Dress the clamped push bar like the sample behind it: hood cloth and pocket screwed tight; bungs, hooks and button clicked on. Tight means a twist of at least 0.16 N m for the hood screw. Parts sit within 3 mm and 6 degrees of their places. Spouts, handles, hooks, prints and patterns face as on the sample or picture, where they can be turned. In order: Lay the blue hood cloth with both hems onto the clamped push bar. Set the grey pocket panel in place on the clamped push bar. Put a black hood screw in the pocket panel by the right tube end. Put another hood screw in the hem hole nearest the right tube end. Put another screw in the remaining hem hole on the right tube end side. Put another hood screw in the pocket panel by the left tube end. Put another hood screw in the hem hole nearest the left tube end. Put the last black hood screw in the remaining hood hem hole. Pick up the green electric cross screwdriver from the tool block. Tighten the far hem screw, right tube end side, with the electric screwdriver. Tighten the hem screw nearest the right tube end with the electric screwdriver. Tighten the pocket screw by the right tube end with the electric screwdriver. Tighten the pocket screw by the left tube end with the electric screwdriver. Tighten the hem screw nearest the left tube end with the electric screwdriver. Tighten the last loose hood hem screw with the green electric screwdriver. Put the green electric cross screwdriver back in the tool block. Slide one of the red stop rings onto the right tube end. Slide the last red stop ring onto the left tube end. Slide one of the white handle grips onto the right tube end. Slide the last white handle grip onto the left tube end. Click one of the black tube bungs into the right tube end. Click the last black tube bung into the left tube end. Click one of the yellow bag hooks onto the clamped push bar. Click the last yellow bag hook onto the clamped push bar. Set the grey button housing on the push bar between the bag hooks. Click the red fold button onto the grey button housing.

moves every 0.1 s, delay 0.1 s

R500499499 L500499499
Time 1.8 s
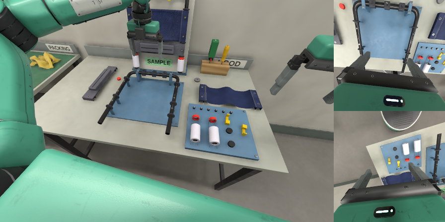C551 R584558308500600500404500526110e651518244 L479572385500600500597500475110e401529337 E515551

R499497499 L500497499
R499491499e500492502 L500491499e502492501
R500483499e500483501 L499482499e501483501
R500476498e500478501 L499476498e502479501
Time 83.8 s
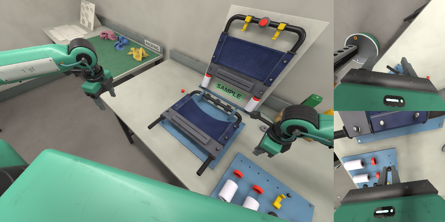C551 R588629303501600499570500571013e658553251 L437604346500600500526500597072e356548300 E515551

R462499537e477498556
R462499537e472499554
R461500537e469501551
R462499537e468502546
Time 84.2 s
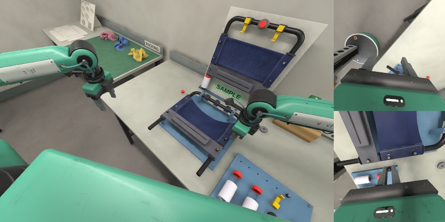C551 R570630320501600499570500571013e646553275 L437605345500600500526500597072e356549300 E515551

R462497538e466501543
R462499537e463502541
R462500536
R463499536
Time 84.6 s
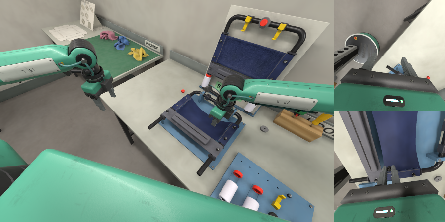C551 R553629337501600499570500571013e629554293 L437605345500600500526500597072e356548300 E515551

R464499536
R463498537
R462499537
R462499537
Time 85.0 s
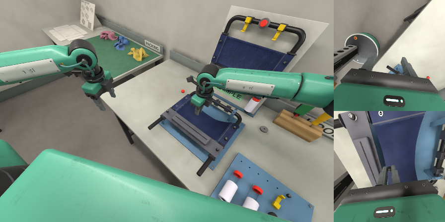C551 R536629354501600499570500571013e611556306 L437605345500600500526500597072e356548300 E515551

R464499536
R467500534
R470503530
R480509520
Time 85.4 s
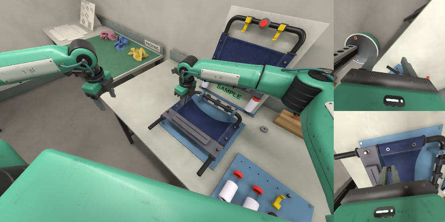C551 R519630370501600499570500571013e591559314 L437605345500600500526500597072e356548300 E515551

R490514511
R498512504
R501508500
R502504499
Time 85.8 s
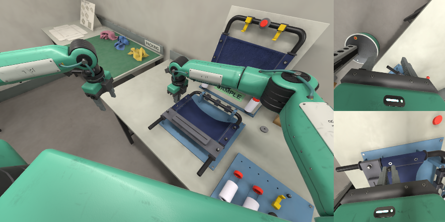C551 R515634375501600500570500571013e586562315 L437605345500600500526500597072e357548300 E515551

R501502499
hold
hold
hold
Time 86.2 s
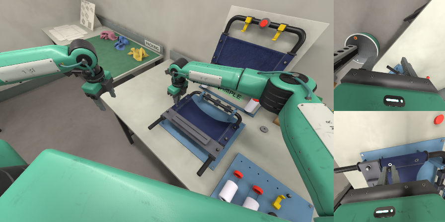C551 R515636375501600500570500571013e586563315 L437605345500600500526500597072e356548300 E515551

hold
hold
R502499498
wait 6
R502505498500500501500
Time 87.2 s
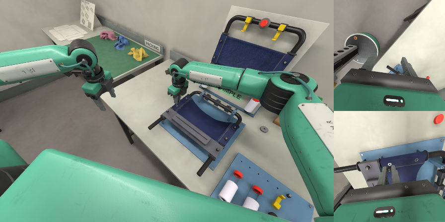C551 R515636375501600500570500571013e586563315 L437605345500600500526500597072e356548300 E515551

R503511498
R503512498
R502510499
R500506500
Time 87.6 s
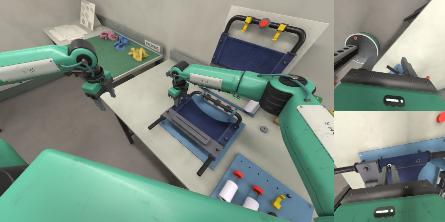C551 R516641374500600500570500571013e586566315 L437605345500600500526500597072e356548300 E515551

R498502501
R498501501
R498502501
R498503501501500501500
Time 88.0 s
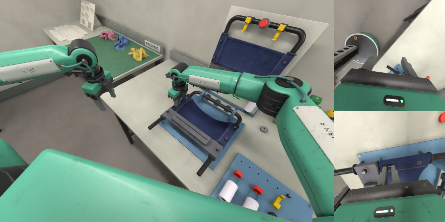C551 R515642375500600499570500571013e585566316 L437605345500600500526500597072e356548300 E515551

R499505500
hold
hold
hold
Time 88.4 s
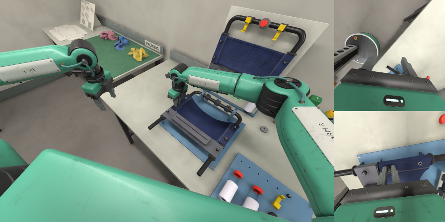C551 R515643375499600500570500571013e585567315 L437605345500600500526500597072e357548300 E515551

R501500498500500500514
R501499498
R500498499
hold
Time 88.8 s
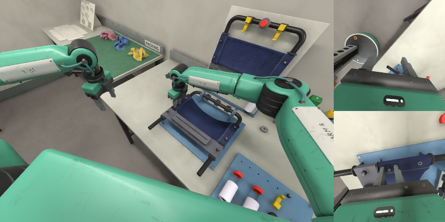C551 R515643375500600500570500571027e585567315 L437605345500600500526500597072e356548300 E515551

hold
hold
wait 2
R502488497
R504477495
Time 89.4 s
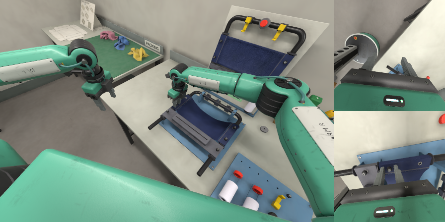C551 R515642375500600500570500571027e585567315 L437605345500600500526500597072e356548300 E515551

R513470487
R524470476e533478492
R533481468
R537495463
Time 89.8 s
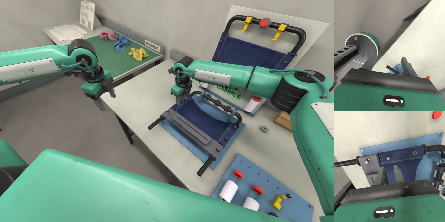C551 R521631370500600500570500571027e595558313 L437604345500600500526500597072e357548300 E515551

R539501462
R538503462
R538503461
R538503461
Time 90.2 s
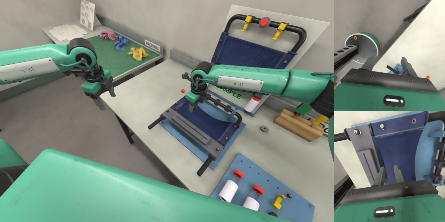C551 R539630352499600500570500571027e619555301 L437604345500600500526500597072e356548300 E515551

R539503461
R539503461
R538503462e534497467
R538503462
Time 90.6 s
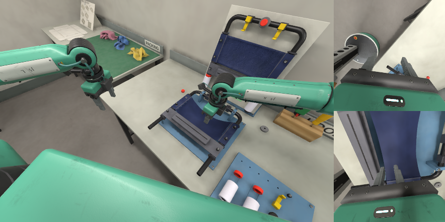C551 R553631337499600500570500571027e633555290 L437604345500600500526500597072e356548300 E515551

R538502462
R538503461
R538502462
R538502462e525499453
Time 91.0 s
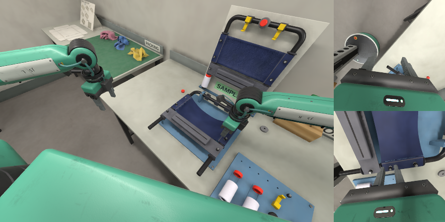C551 R572633319499600500570501571027e651555266 L437604345500600500526500597072e356548300 E515551

R538503462e524498449
R537503461
R538503461
R538502462
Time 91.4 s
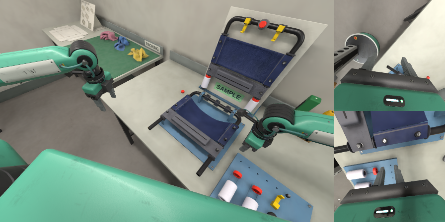C551 R587636304499600500570501571027e659556248 L437606345500600500526500597072e356549300 E515551

R537502462
R538503461
R537503461
R536503462
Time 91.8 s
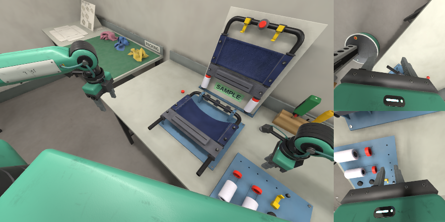C551 R604637288499600500570501571027e663558218 L437606346500600500526500597072e356549300 E515551

R536507463e490506438
R534513466e487506445
R529521471e488504460
R522527478e492502477
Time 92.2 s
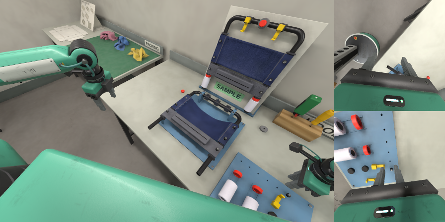C551 R622641271499600500570501571027e658560187 L437604346500600500526500597072e356548301 E515551

R514524486
R508518491
R503512495
R501507498
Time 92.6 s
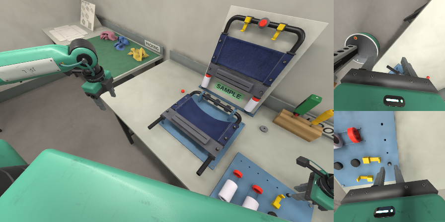C551 R627651265499600500570501571027e657560183 L437604346500600500526500597072e356548301 E515551

R500503499
R499502499
hold
hold
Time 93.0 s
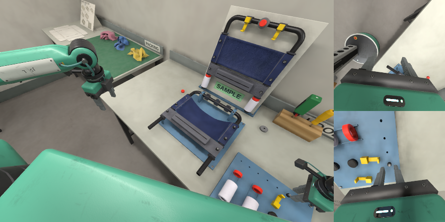C551 R627652265499600500570501571027e657560184 L437604346500600500526500597072e356548301 E515551

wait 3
R499499500
hold
R499500500
hold
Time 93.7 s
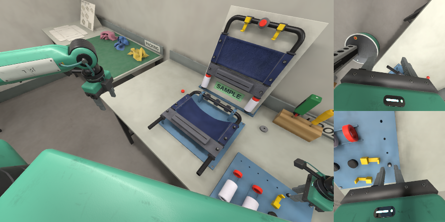C551 R627652265499600500570501571027e657560184 L437604346500600500526500597072e356548301 E515551

hold
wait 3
R500507499500500499500
R501516499
R501518499
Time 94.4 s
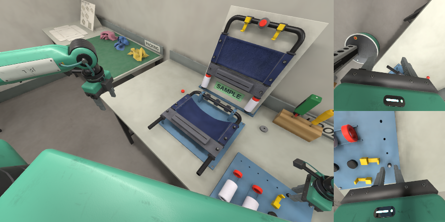C551 R627655265500600500570500571027e658560187 L437604346500600500526500597072e356548301 E515551

R500515499
R499508499
hold
hold
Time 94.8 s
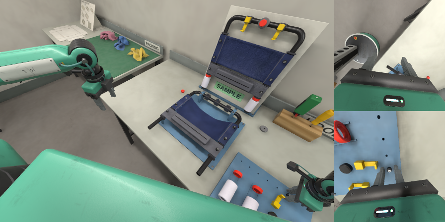C551 R627660265500600500570500571027e659560189 L437604346500600500526500597072e356548301 E515551

R500500499500500499473
hold
hold
hold
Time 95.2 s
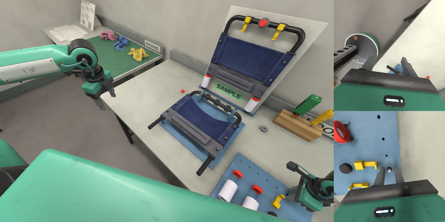C551 R627660265501600500570500571027e659560190 L437604346500600500526500597072e356548301 E515551

hold
hold
hold
hold
R500489499
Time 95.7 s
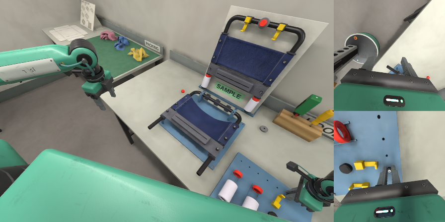C551 R627660265501600500570500571013e659560190 L437604346500600500526500597072e356548301 E515551

R498476502
R490466511
R483461520
R478461527
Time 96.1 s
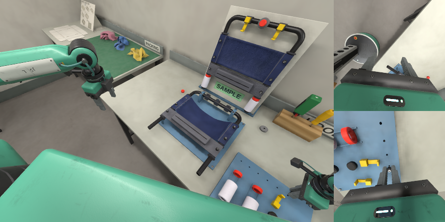C551 R625651268501600500570499571013e658559188 L437604346500600500526500597072e356548301 E515551

R475465532500500501500
R472474536e511495551
R469483539e509492563
R468491541e504491568 Le500498500
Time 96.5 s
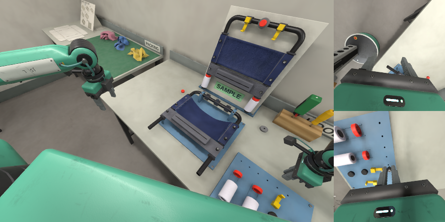C551 R613636284500600500570500571013e663558212 L437605346500600500526500597072e356548301 E515551

R467494542e499492568
R467494542
R466495542
R467496541
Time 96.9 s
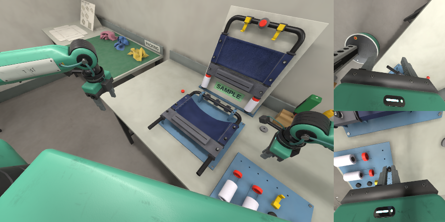C551 R598633302500600499570500571013e661555241 L437605346500600500526500597072e356548300 E515551

R468495541
R468494542e479495554
R468495542e475493553
R467495542
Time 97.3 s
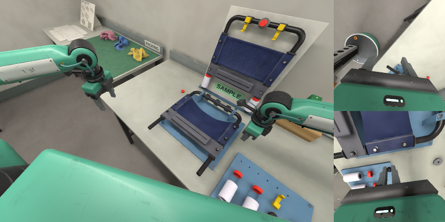C551 R585631319500600499570500571013e654553260 L437604345500600500526500597072e356548300 E515551

R467495542
R468495541
R468495541
R468495541
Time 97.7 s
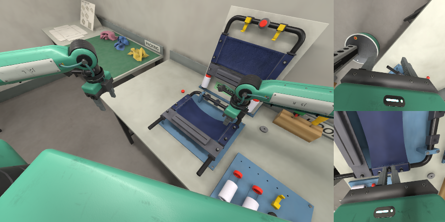C551 R571630338500600499570500571013e641553280 L437605345500600500526500597072e356548300 E515551

R468495541
R469495541
R469495541
R468495541
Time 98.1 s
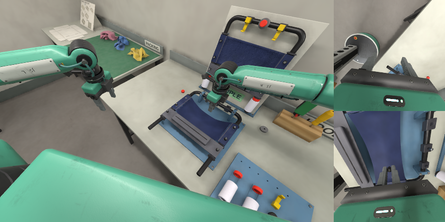C551 R556628357500600499570500571013e625554296 L437605345500600500526500597072e356548300 E515551

R468495541e455501527
R469495542 Le501502502
R470496541
R473505536
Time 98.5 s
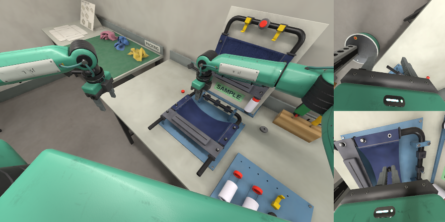C551 R541626376500600499570500571013e605555309 L437605345500600500526500597072e356548300 E515551

R478513530
R486517520
R493517510
R499513504
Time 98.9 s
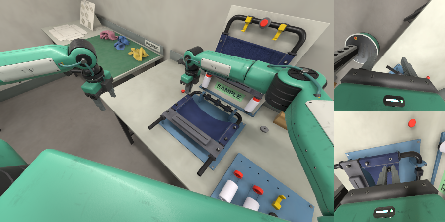C551 R531631389501600499570500571013e587560315 L437604345500600500526500597072e357548300 E515551

R501508500
R501504499
R501502499
hold
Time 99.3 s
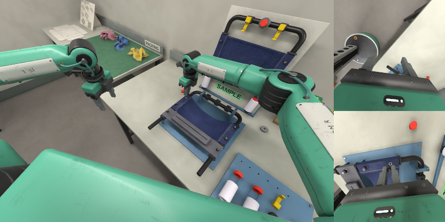C551 R530635391501600500570500571013e584563316 L437604345500600500526500597072e356548300 E515551

hold
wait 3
R502499498
hold
hold
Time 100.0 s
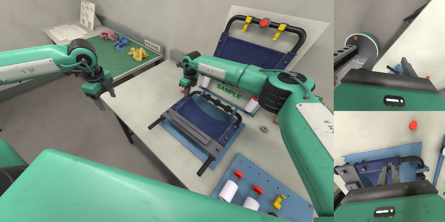C551 R531636391501600500570499571013e585563316 L437604345500600500526500597072e356548300 E515551

R501498498
hold
hold
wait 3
R500506499
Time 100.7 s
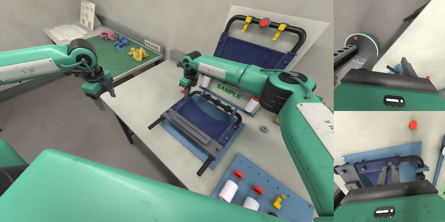C551 R531635391501600500570499571013e585563315 L437604345500600500526500597072e356548300 E515551

R501513500500500501500
R501513501
R501510500
R500506499
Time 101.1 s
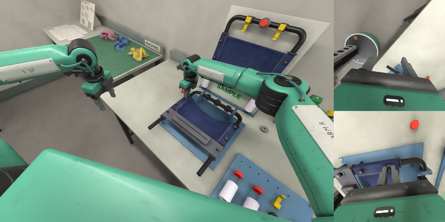C551 R531641391500600500570500571013e584566315 L437604345500600500526500597072e356548300 E515551

R500502500
R499502500
R499502500
R500501499
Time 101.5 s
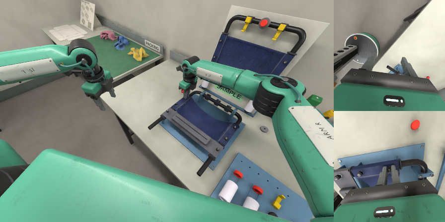C551 R530642392500600500570500571013e583567316 L437604345500600500526500597072e356548300 E515551

R500501498
hold
hold
R500500498500500501514
hold
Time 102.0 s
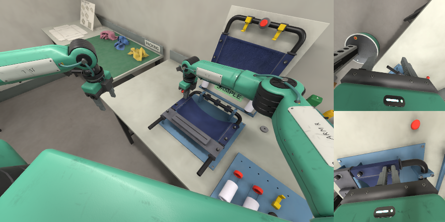C551 R530642392500600500570500571015e582567316 L437604345500600500526500597072e356548300 E515551

hold
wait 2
R501498499
hold
hold
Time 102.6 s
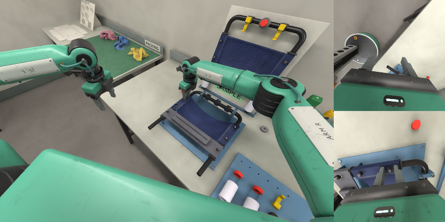C551 R530642392499600500570500571027e583567316 L437604345500600500526500597072e356548300 E515551

hold
R500487498500500500537
R501474498
R504461497
R509454494
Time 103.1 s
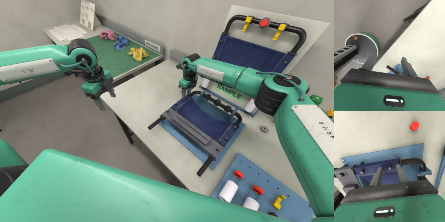C551 R530635391499600500570501571062e585561315 L437604345500600500526500597072e356548300 E515551

R523458488
R537469481
R545476478
R547478477e544483480
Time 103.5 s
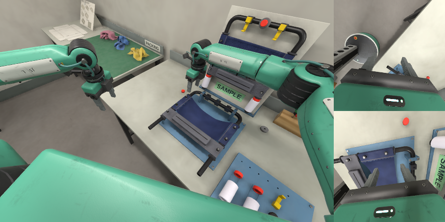C551 R542619386500600500570500571064e602552310 L437604345500600500526500597072e357548300 E515551

R546479477500500500500e541484479
R545479476
R546479476
R547479477
